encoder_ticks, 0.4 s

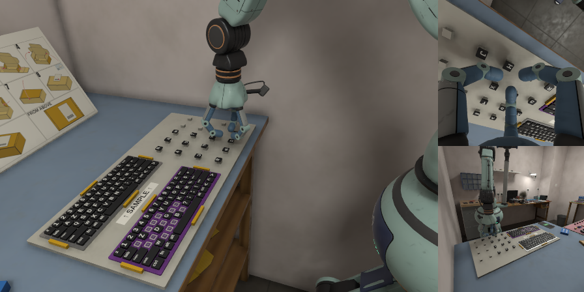R joints 20 29 112 7 31 -116, 410 -154 38, 0 1 -100, -1 100 1, 26, tips 0 -21 132, 18 10 133, -19 11 133. Torso joints 249. Base. Camera 180 513 435, 31 -80 -52, -94 -35 -2
2272,2376,3319,2127,2401,727,26,0,-21,132,18,10,133,-19,11,133,249,0,0,2048

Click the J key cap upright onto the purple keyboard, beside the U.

2334,2413,3284,2136,2401,661,27,0,-21,132,18,11,133,-19,11,133,249,0,0,2048
